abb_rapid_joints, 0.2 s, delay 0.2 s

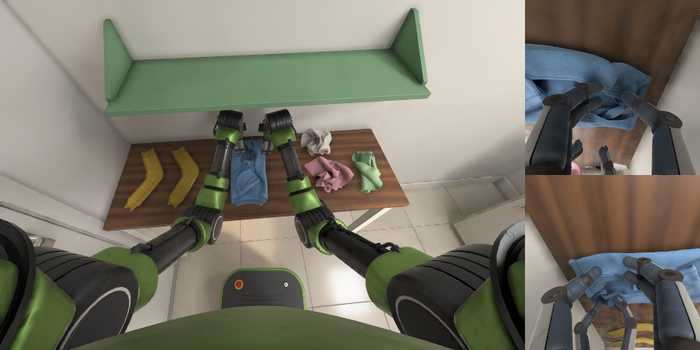R joints -19 27 89 -4 -73 -161, 660 -11 861, 4 16 -99, -100 -5 -5, 29, tips 0 -23 145, 12 22 147, -12 22 147. L joints -12 27 87 -10 -74 -160, 677 102 843, 2 -6 -100, 99 12 2, 25, tips 0 21 145, 12 -21 146, -12 -21 146. Torso joints 540. Base. Camera 103 0 1531, 52 0 -85, 0 -100 0
T_ROB_R: MoveAbsJ [-19.0,26.6,89.5,-4.5,-72.5,-161.1], vmax, fine, tool0;
T_ROB_R: g_MoveTo 28.7;
T_ROB_R: Set_thumb [0.0,-23.5,145.3];
T_ROB_R: Set_index [11.5,22.3,146.5];
T_ROB_R: Set_middle [-11.5,22.4,146.6];
T_ROB_L: MoveAbsJ [-12.4,26.6,87.1,-10.3,-73.7,-160.3], vmax, fine, tool0;
T_ROB_L: g_MoveTo 25.1;
T_ROB_L: Set_thumb [0.0,21.4,145.2];
T_ROB_L: Set_index [11.5,-20.6,146.2];
T_ROB_L: Set_middle [-11.5,-21.1,146.2];
Set_torso [539.9];
Set_base [0.0,0.0,0.0];

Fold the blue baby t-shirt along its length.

T_ROB_R: MoveAbsJ [-20.0,32.9,78.9,-6.8,-68.5,-160.5], vmax, fine, tool0;
T_ROB_R: g_MoveTo 29.1;
T_ROB_R: Set_thumb [0.0,-23.8,145.2];
T_ROB_R: Set_index [11.5,22.1,146.6];
T_ROB_R: Set_middle [-11.5,23.0,146.5];
T_ROB_L: MoveAbsJ [-10.8,27.6,86.9,-7.9,-72.3,-160.9], vmax, fine, tool0;
T_ROB_L: g_MoveTo 29.1;
T_ROB_L: Set_thumb [0.0,23.8,145.9];
T_ROB_L: Set_index [11.5,-22.5,146.7];
T_ROB_L: Set_middle [-11.5,-22.8,146.7];
